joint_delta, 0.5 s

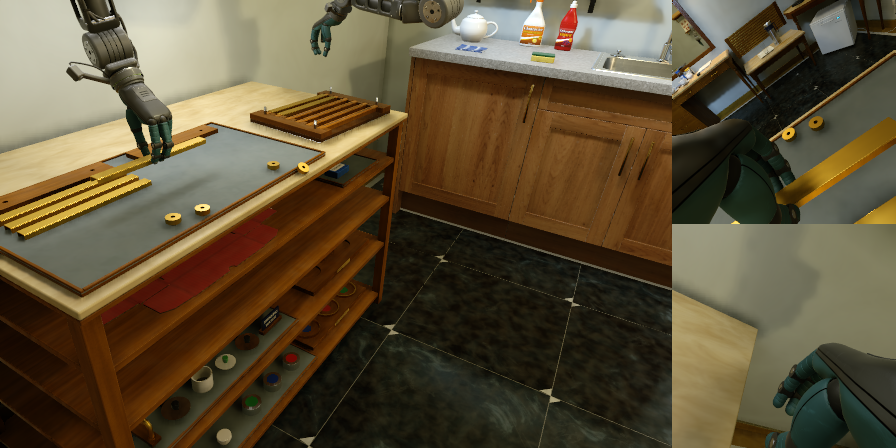R joints -31 16 3 126 11 -58 8, 364 -292 974, 0 0 -100, 100 0 0, 26, tips 15 27 124, 24 67 125, 6 67 125, -10 40 66. L joints -9 96 -80 106 -87 36 17, -57 532 910, -1 1 -100, 96 28 0, 17, tips 14 -31 124, 23 -63 125, 6 -63 125, -10 -42 56. Torso joints 579. Base. Camera -983 887 1295, 62 -60 -50, -67 -74 5

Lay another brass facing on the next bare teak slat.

R500500500500501500500501i500500500m500499500r500500499 L523438552638300601777486t502486496i499507498m500507497r500501500 B500500500
